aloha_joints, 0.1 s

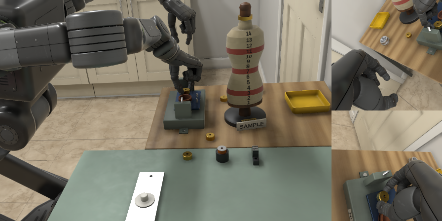R joints 110 24 -108 111 63 -48 55, 473 31 60, 0 -1 -100, 71 71 0, 7, tips 16 31 124, 15 64 126, 6 44 67, -10 41 59, -21 40 53. L joints 111 73 -94 124 82 -59 24, 457 241 139, 0 0 -100, -86 51 0, 16, tips 15 -25 124, 15 -68 125, 7 -44 74, -10 -40 66, -22 -39 59. Torso joints 181. Base. Camera 560 -923 518, -14 87 -48, 99 10 -10
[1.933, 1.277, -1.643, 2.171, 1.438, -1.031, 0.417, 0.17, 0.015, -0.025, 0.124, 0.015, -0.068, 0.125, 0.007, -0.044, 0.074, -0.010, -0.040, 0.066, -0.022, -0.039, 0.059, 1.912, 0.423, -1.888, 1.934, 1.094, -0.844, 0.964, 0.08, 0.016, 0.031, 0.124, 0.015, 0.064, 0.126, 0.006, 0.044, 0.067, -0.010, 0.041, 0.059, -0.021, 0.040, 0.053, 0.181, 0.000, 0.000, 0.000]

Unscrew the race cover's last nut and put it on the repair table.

[1.935, 1.278, -1.642, 2.172, 1.439, -1.032, 0.417, 0.16, 0.015, -0.025, 0.124, 0.015, -0.068, 0.125, 0.007, -0.044, 0.074, -0.010, -0.040, 0.065, -0.021, -0.039, 0.059, 1.917, 0.435, -1.898, 1.913, 1.168, -0.779, 0.830, 0.09, 0.016, 0.030, 0.124, 0.015, 0.064, 0.125, 0.006, 0.044, 0.069, -0.010, 0.041, 0.060, -0.021, 0.040, 0.055, 0.181, 0.000, 0.000, 0.000]
